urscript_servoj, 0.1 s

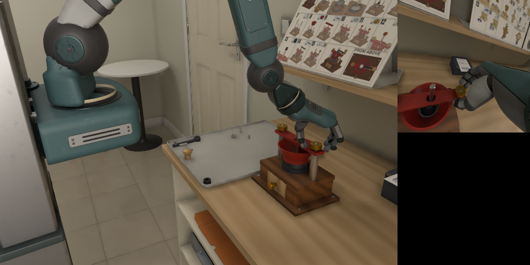R joints 22 37 127 -27 28, 541 -167 170, 24 20 -95, 72 -70 3, 37, tips 15 21 124, 24 73 125, 6 72 125. Torso joints 736. Base. Camera -36 -667 525, 42 81 -40, 88 -48 -4
servoj([0.3911, 0.6412, 2.2206, -0.4632, 0.4842])
rq_move(157)
set_thumb([0.015, 0.021, 0.124])
set_index([0.024, 0.073, 0.125])
set_middle([0.006, 0.072, 0.125])
set_torso([0.736])
set_base([0.000, 0.000, 0.0000])

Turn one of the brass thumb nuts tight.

servoj([0.3872, 0.6365, 2.2096, -0.4348, 0.4134])
set_thumb([0.015, 0.020, 0.125])
set_index([0.024, 0.072, 0.125])
set_base([0.000, 0.000, 0.0005])
